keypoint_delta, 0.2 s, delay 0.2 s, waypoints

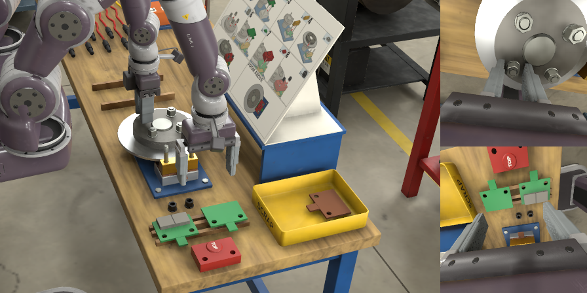R 23 909 1153, 0 100 0, -93 0 -36, 94. L -126 971 1445, 0 100 0, 37 0 -93, 32. Base. Camera 1070, 3 59 81, 100 -6 0

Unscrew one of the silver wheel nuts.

R500500500 L500500500501500499501500499 B501500500
